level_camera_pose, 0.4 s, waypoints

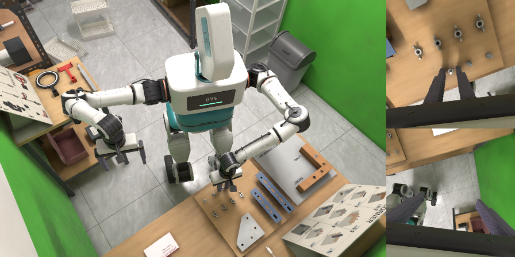R -245 1016 489, 0 100 0, -98 0 -21, 128. L 144 1278 500, 0 100 0, -94 0 -35, 26. Base. Camera 1312, 1 84 54, 100 -1 0
R439754372500600500402500479128 L536820375500600500406500465026 B500500500

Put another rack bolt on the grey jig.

L536820375500600500406500466000
